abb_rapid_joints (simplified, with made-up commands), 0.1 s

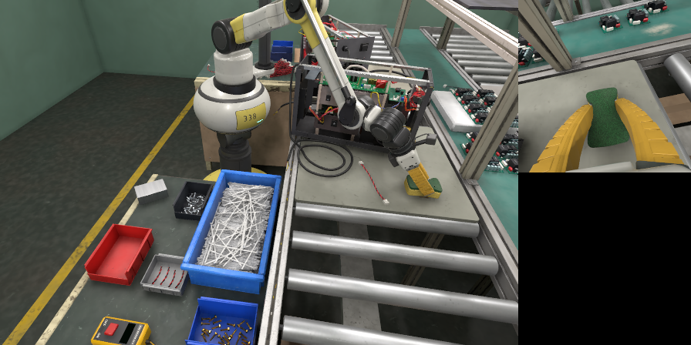R joints -8 66 139 26 59 -43, 810 209 192, 46 45 -76, 69 -72 0, 42. Torso joints 79. Camera 1092 -634 824, -63 45 -63, 58 81 0
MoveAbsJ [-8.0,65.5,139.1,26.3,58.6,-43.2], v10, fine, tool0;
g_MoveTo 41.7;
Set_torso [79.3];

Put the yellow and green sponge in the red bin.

MoveAbsJ [-9.5,68.6,134.8,23.8,56.7,-38.4], v200, fine, tool0;
g_MoveTo 39.9;
